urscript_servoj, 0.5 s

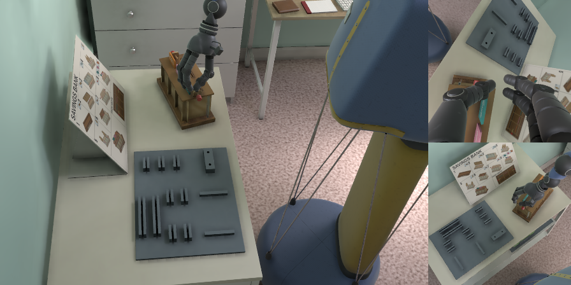R joints 100 42 -116 131 -41 -14 131, 603 -19 1004, 19 48 -86, 73 52 45, 14, tips 0 -19 176, 15 17 178, -15 18 178. Torso joints 787. Camera 466 1281 2110, 3 -69 -73, -99 -10 6
servoj([1.7527, 0.7405, -2.0162, 2.2892, -0.7107, -0.2503, 2.2877])
rq_move(231)
set_thumb([0.000, -0.019, 0.176])
set_index([0.015, 0.017, 0.178])
set_middle([-0.015, 0.018, 0.178])
set_torso([0.787])

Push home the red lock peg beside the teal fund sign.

servoj([1.6002, 0.6767, -2.0416, 2.4099, -0.6056, -0.8043, 2.2209])
rq_move(230)
set_thumb([0.000, -0.019, 0.177])
set_index([0.015, 0.017, 0.177])
